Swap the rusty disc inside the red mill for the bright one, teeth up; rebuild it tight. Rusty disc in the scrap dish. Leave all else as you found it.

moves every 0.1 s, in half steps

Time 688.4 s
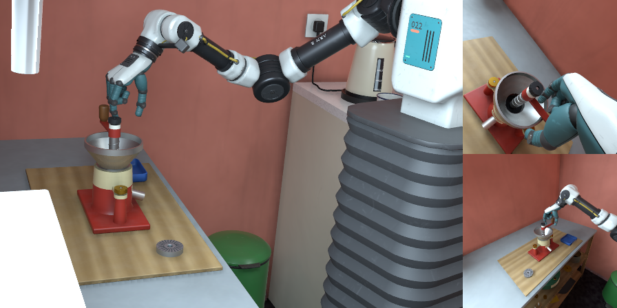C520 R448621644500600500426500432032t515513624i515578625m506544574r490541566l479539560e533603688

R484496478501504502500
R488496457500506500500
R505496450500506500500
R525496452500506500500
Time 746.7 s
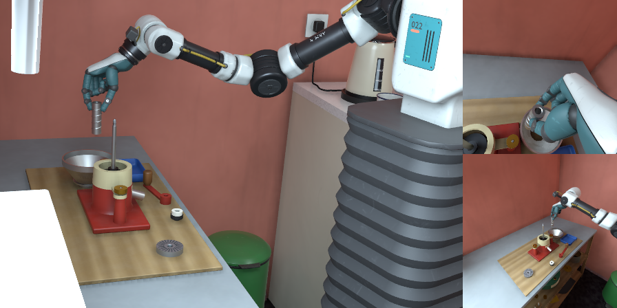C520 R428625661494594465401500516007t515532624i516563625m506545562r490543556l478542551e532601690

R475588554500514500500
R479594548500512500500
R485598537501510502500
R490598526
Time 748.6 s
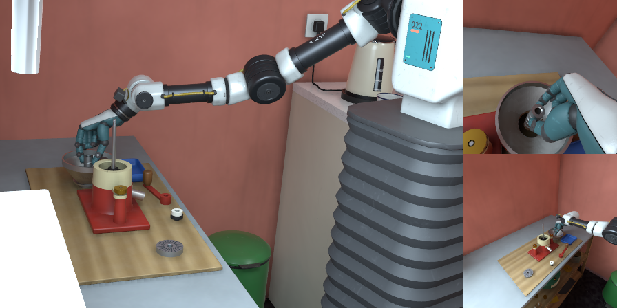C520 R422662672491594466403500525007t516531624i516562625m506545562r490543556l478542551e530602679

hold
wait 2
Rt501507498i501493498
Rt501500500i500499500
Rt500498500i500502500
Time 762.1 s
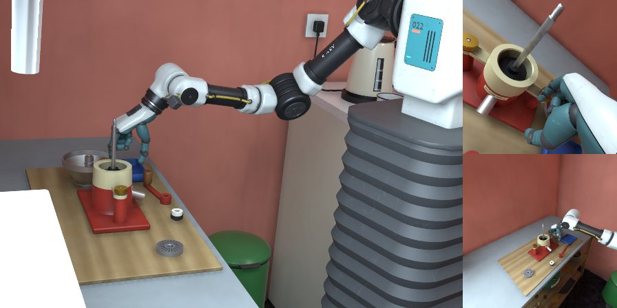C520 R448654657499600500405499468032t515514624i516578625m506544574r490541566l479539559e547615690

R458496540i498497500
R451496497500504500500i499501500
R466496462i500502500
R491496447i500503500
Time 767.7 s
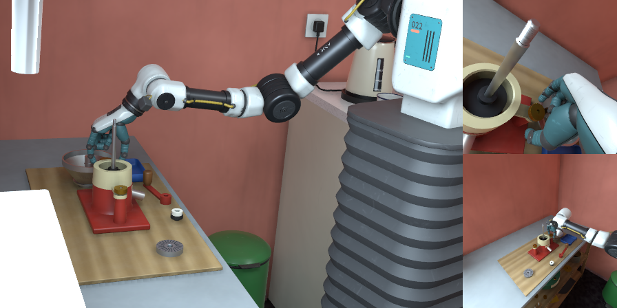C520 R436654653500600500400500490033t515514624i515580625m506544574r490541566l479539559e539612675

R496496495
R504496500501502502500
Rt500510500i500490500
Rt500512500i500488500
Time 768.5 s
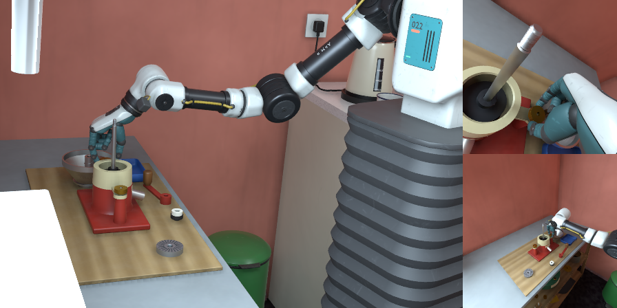C520 R435654653499600500400499491014t515526625i515567626m506544574r490541566l479539559e538612673

Rt501506498i501493498m500500498r500500499l500500499
Rt501512496i502488496m500500497r500500497l501500497
Rt501514496i502487496
Rt501514496i502487496m500500497r500500497l501501497
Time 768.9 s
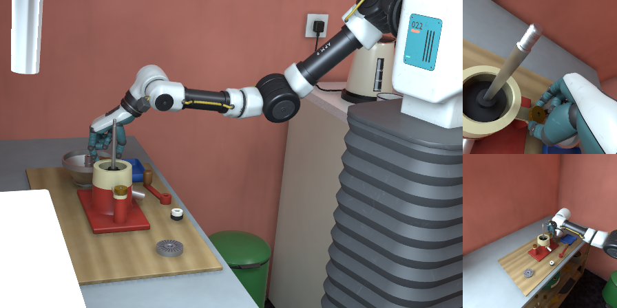C520 R435654653499600500400499491013t515527624i516565625m506544571r490541563l479539557e538612673

Rt501514497m500500497r500500497l501501497
Rm500500497
Rm500500497r500500497l500500498
hold
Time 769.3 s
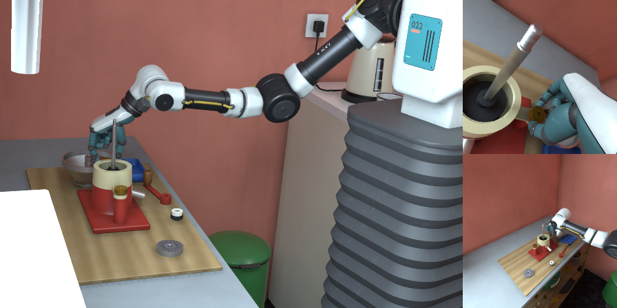C520 R435654653499600500400499491013t515527624i516565625m506544567r490541559l479540554e538612673

Rt502514497m500500497r500501497l500500498
hold
R502496499m500500497l500501498
Rr499501498
hold
Rt503514496m500501499r499501499l500501499
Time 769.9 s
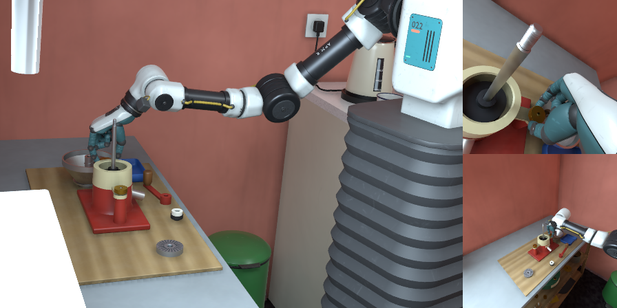C520 R435654653499600500400499491012t515527624i516565625m506544564r490542556l478541551e538612673

hold
R502496499500496500500
R502496499500470500500
R503496501500438500500
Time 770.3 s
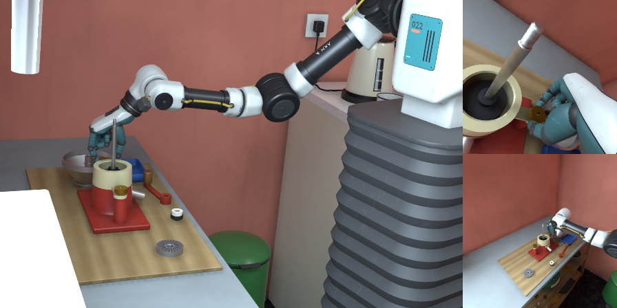C520 R435654653500600500401500484013t516527624i516565625m506545563r490542556l478542551e538611674

R503496501500416500500t501511498i501491498m500500499r500501500
R503496501500412500500t501510498
R502496499500414500500t501512497i501489497
R502494499500428500500t500514496i501487496
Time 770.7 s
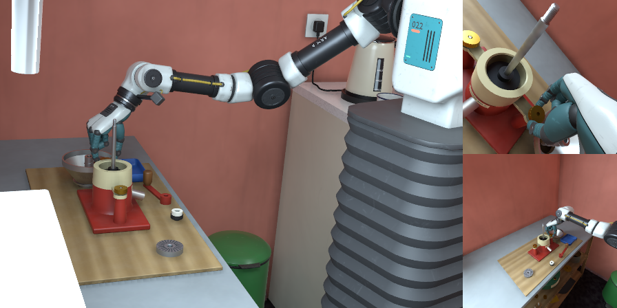C520 R435654653500600501426500433013t517527624i515565625m506545562r490543556l478542551e531604679

R502490499500456500500t500514496
R502482499
R503472501
R509464501
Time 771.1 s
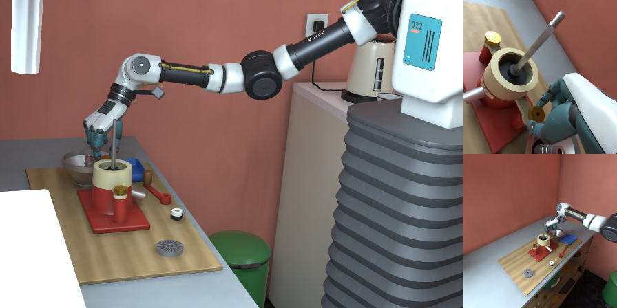C520 R435652653500600501441500420013t517527624i515565625m506545562r490543556l478542551e527599678

R526460504500504500500
R548466505500506500500
R573478508500508500500
R592494506500508500500
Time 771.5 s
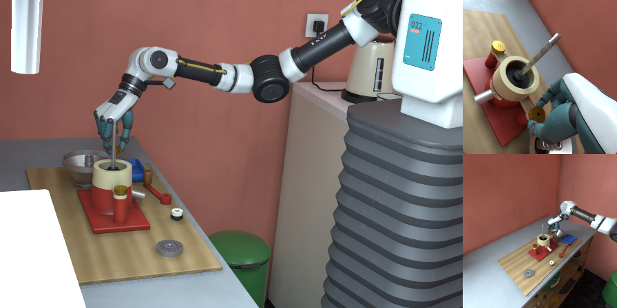C520 R443646654499600501438500422013t516527624i515565625m506545562r490543556l478542551e535604690

R602512493500510500500
R605530477499512498500
R596544461497512499500
R586556452498512501500
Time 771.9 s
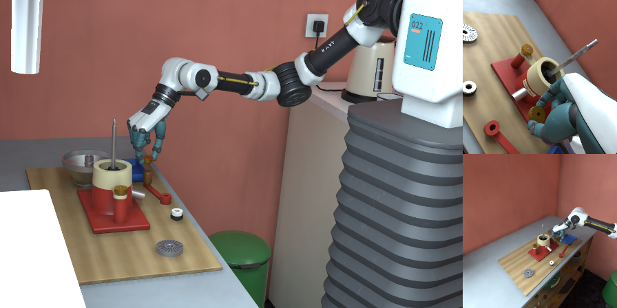C520 R463652651499600501432500427013t516527624i515565625m506545562r490543556l478542551e550611703

R576566448500510500500
R566574450500510500500
R550576459
R534574472500504500500
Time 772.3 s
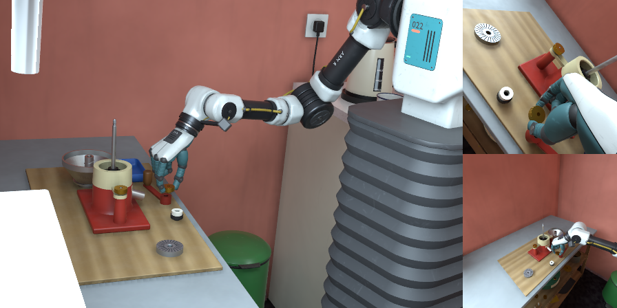C520 R476666642499600500427499432013t516527624i515565625m506545562r490543556l478542551e564622696

R518556486
R508538494
R501518497
R499510498
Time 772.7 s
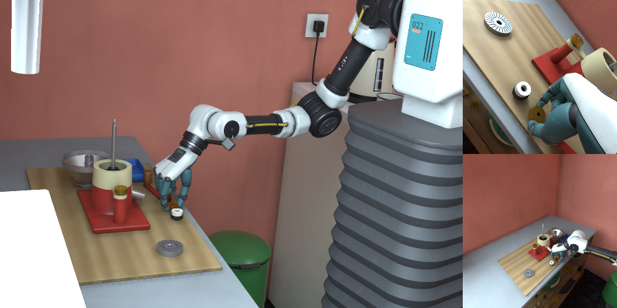C520 R478676640499600500426500432013t516527624i515565625m506545562r490543556l478542551e568625691

hold
R502500499
hold
hold
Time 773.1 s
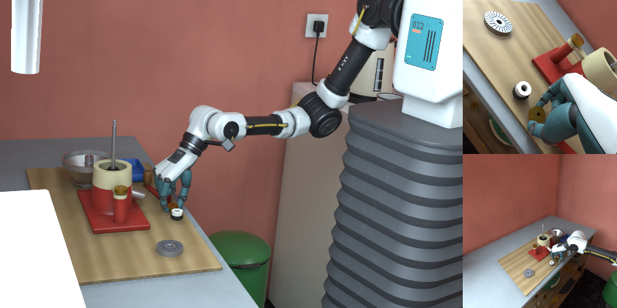C520 R478676640499600500426499432013t516527624i515565625m506545562r490543556l478542551e568625691

Rt500507499i501494499
Rt501500500i500499500
Rt500498500i500502500
Rt500496500i500504500
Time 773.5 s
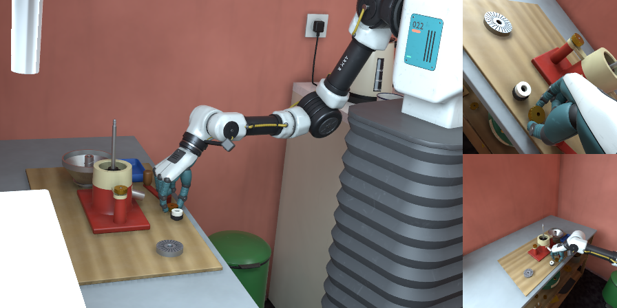C520 R478676640499600500426499432015t516525624i515567625m506545562r490543556l478542551e568625691

Rt500493500i500508500m500499503r500499502l500499501
Rt499491500i500509500m500498507r500500504l501498505
Rt499491500i500509500m500499509r500499505l500499504
Rt499493500i500506500m500499507r500497505l501498504
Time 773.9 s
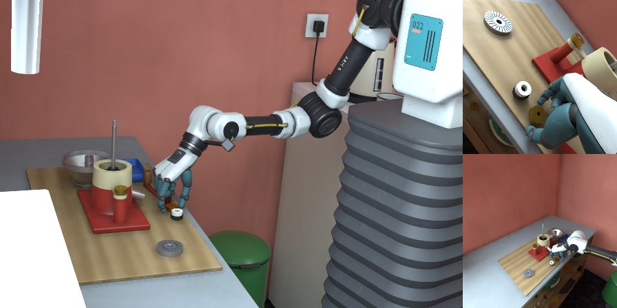C520 R478676640499600500426499432027t515517624i515574625m506543570r490542560l478540555e568625691

R502490499t500499500i500506500m500501505r500497504l501499504
R502474499t500502500r500498503l501499504
R499446492500506500500t500503500i500500501r500500502l500501503
R497418482500514500500i500496500m500500501r500500502l500500501
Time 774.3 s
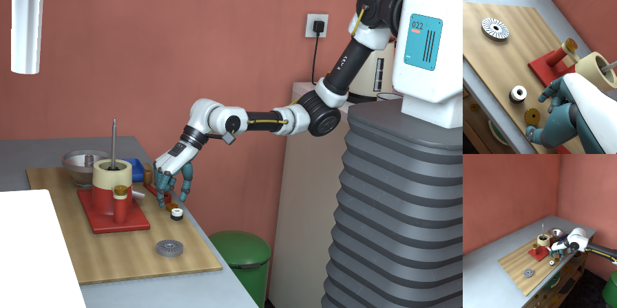C520 R478670639499600500425499434029t515518624i515579625m506544573r490540564l479539559e567625692

R492410471500524500500i500496500l500500501
R490424461500532500500r500500501
R487446454500538500500
R485460450502542499500
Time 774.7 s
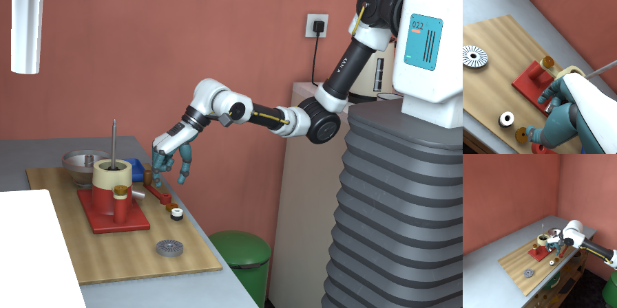C520 R476656632499600500412499453026t515518624i515575625m506544574r490540566l478539559e566627682

R482468453502542499500t500501500
R476476458500540500500
R471480462501540502500
R468482466501542502500
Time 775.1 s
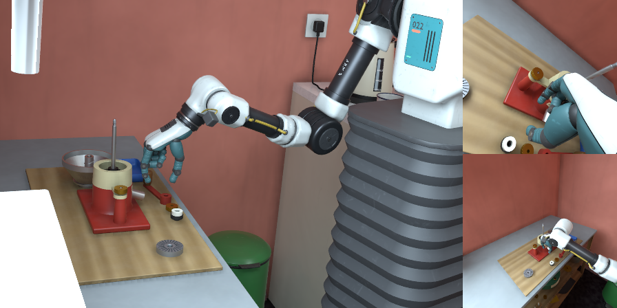C520 R470652624499600500402499480026t515519624i515575625m506544574r490540566l478539559e564628663

R464484467501542502500
R461488469500542500500
R459490470500542500500
R456490473500542500500
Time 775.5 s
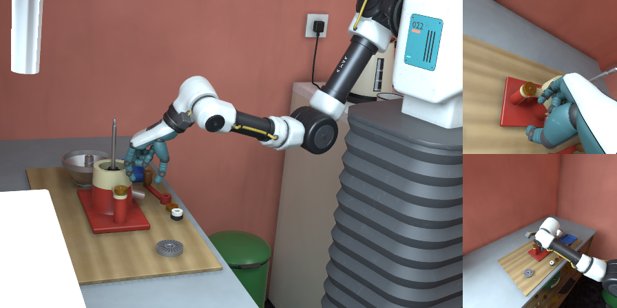C520 R462650618500600500400500510026t515519624i515575625m506544574r490540566l478539559e558624648

R455492476501540502500
R452494479501540502500
R457496481501538502500
R465494485501530502500
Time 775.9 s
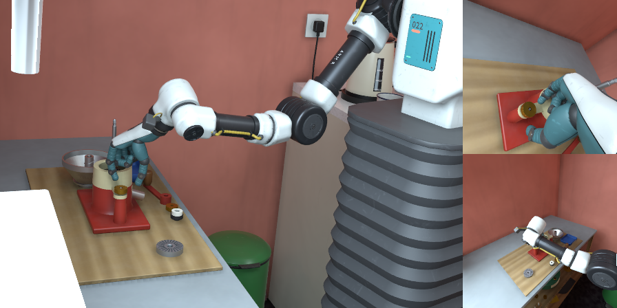C520 R453650613500600501407499536026t515519624i515575625m506544574r490540566l478539559e549615638

R477496488500520500500
hold
hold
hold
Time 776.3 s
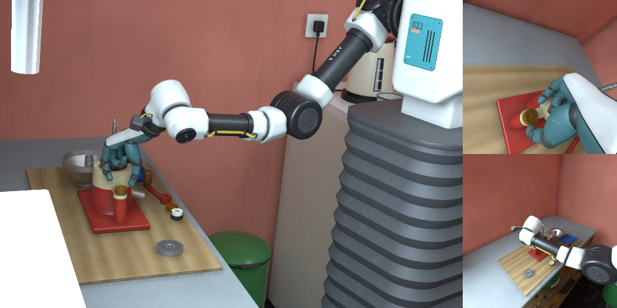C520 R450649612500600501409499542026t515519624i515575625m506544574r490540566l478539559e546611635

hold
R502508504
R502520506
R502526506498500501500
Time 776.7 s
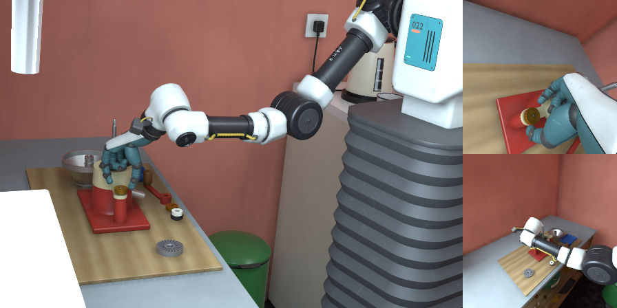C520 R450652613500600501409499541026t515519624i515575625m506544574r490540566l478539559e546612636

R503522503
R503512501
hold
hold
Rt500505500i500495500
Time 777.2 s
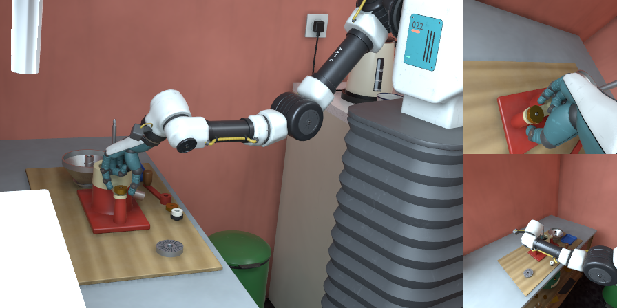C520 R450655613499600500409500541025t515519624i515575625m506544574r490540566l478539559e547612637

Rt500511500i500489500
Rt500511500i500489500
Rt500510500i501489500
Rt501505499i501496499r500501500
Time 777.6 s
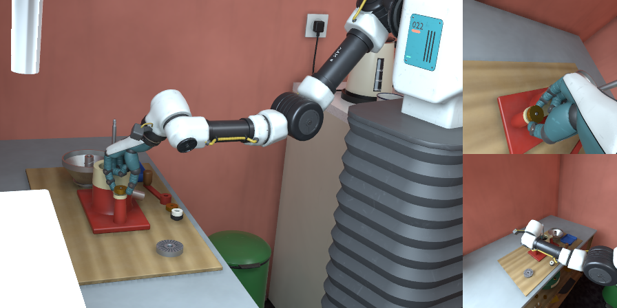C520 R450655613499600500409500541014t515526625i515566626m506544574r490540566l478539559e547612637

Rt502517494i503485494m500500497r500501498l501501498
Rt503529489i504474488r500500497
Rt503531488i504472488m500500497r500500497l501500497
Rt504533487i505471488m500500497r500500497l501500497
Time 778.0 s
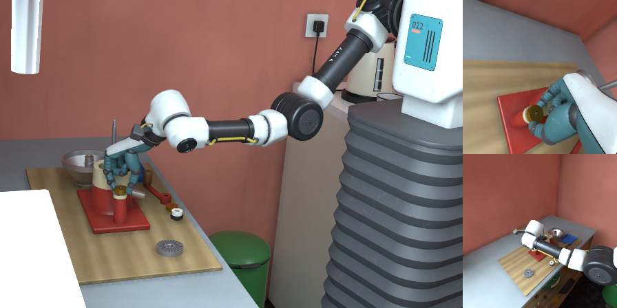C520 R450655614500600500409500542011t513528624i517564624m507544571r490540563l479539557e547612637

R501494497m500500497r500500497
Rt508531488i502471487m500500497r500500497l500500498
Rm500500497r500500497l500500498
R502494495500496500500
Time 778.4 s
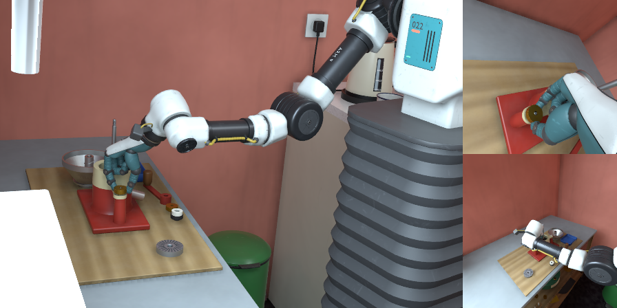C520 R450655614500600500409500541009t511529623i516562624m507544567r490540559l479540554e547612637

R502494495500478500500t510531487i504473487m500500497r500501497l500501498
R502494495500456500500
R502494495498442501500
R502494495498436501500t509530488i502472487m500501498r500501499l500501499
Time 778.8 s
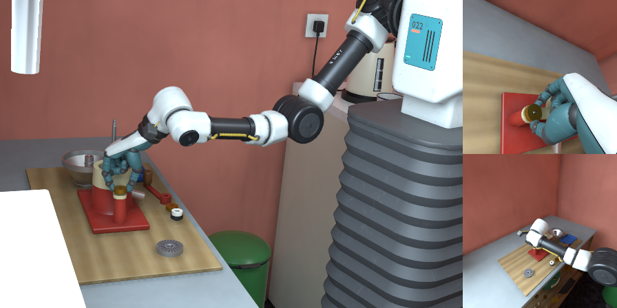C520 R450655614500600501401500513008t513530623i519563625m507544564r490541557l479540552e548615641

R503496492500420500500
R503496492500402500500
R506496493497392499500t509530488r499501499l500501499
R507496495497392499500
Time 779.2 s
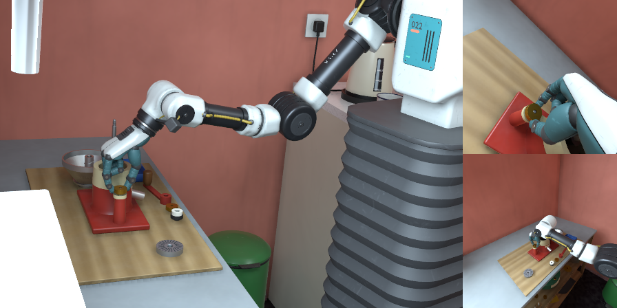C520 R449655614500600501413500450009t515530623i517564625m507545563r490542556l478542551e546617652

R508494494498414501500t504515496i501484495r500501500
R510494493498454501500t498499500i500499500r501499501l500499501
R510496493497484499500t498497500i501501500
R509496496499496498500t499496500i502503500
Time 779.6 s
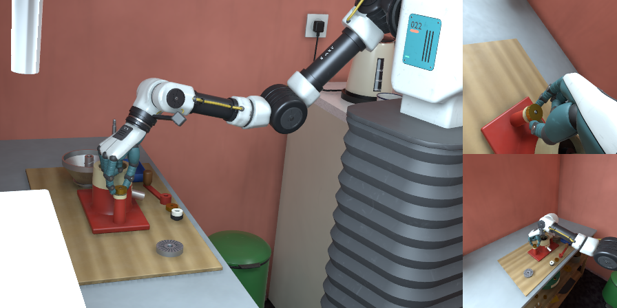C520 R450655613499600500432499427013t513528624i517567626m507545563r491541557l478541552e541614657

Rt501488500i501509500m500499503r500499502l500500501
Rt501483500i499515499m500500506r500499504l501498503
Rt501488500i498513499m500500506l501498503
Rt501495501i498505500m500500506r499500506l501499503
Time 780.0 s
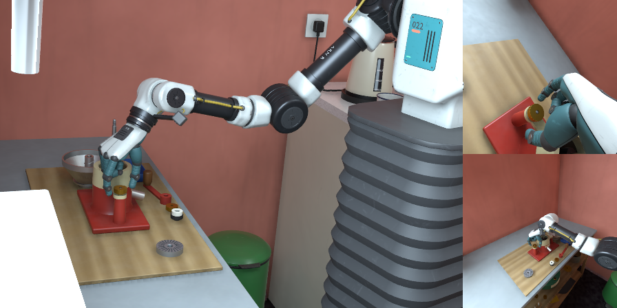C520 R450655613499600500432500427035t514513624i516582625m507544569r491540561l478539555e541614657

Rm500499505
R504496498t500501500m500499504l500500502
R504496498500522500500t500501500i499499500r500500502
R504498498500562500500r500500502l500500502
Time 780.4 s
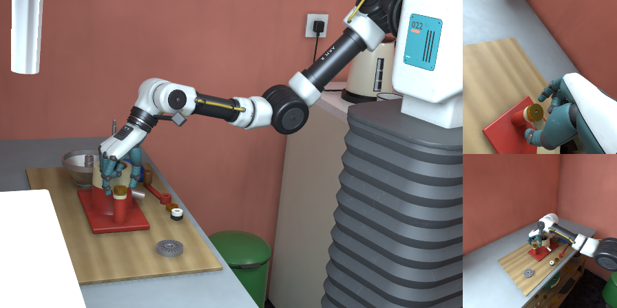C520 R450655613500600500425500434033t515514624i515580625m507543573r490540565l478539557e541614657

R504498498500592500500m500500501
R503494497501606502500l500500502
R511494495501592502500
R529492486501556502500
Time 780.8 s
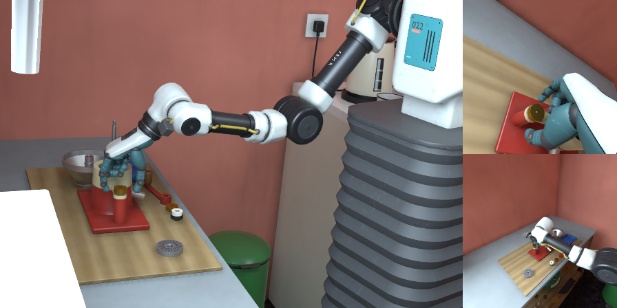C520 R451655613500600500400500492033t515514625i515580625m507543574r490540566l478539559e548617647

R544492481l501500501
R550494481
R551496491500500500500
R553498512i500491500
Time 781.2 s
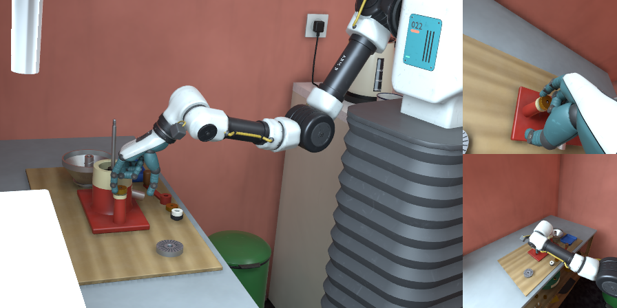C520 R460654609499600499400499496038t515514625i517591625m507543574r490540566l479539560e556621644

R543498538i499486500
R510498559i497484500
R474498557i495489499
R452498514i499499500
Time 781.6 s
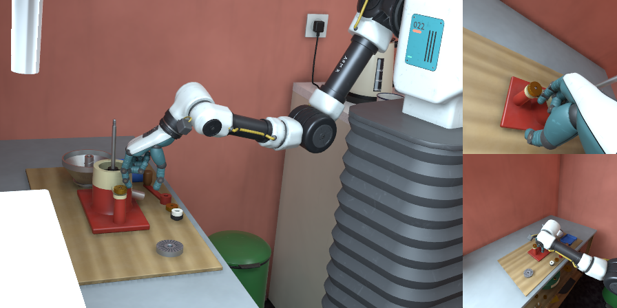C520 R460654619499600500400499496030t515514625i515575625m507543574r490540566l479539560e557624651

R455498476500502500500i500503500
R476496454i500505500
R503494451
R530496459500500500500i502501500
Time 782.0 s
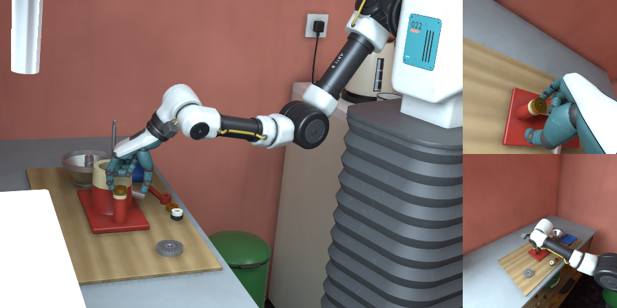C520 R455654611499600500400499497035t515514625i513586625m507543574r490540566l479539560e553619645

R548496479i502496501
R557498510i502492501
R545498539i500488500
R510500559502502499500i499486500
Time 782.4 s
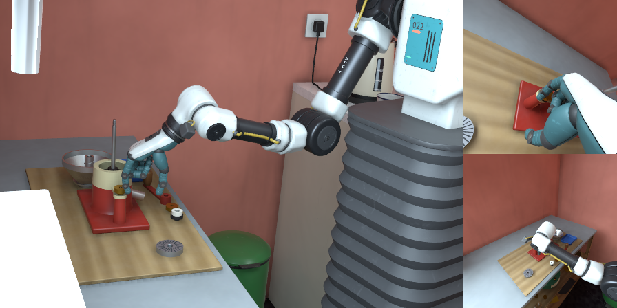C520 R464654613499600500400499497032t515514625i517579626m507543574r490540566l479539560e559623646

R474498555i498492499
R452496514i498499500
R457496475i498503500
R478496453i498505500
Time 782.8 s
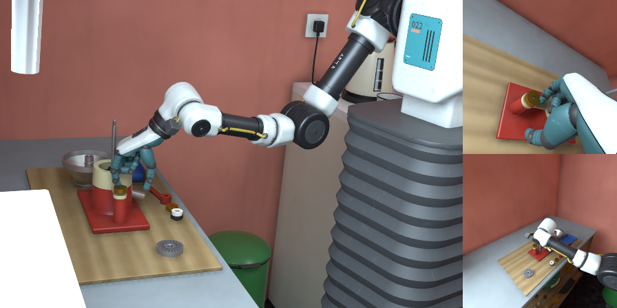C520 R455654616500600501400500498031t515514625i514578625m507543574r490540566l479539560e553621648

R505496450
R530496459i502500500
R549496481500502500500
R557498510500502500500i502492500
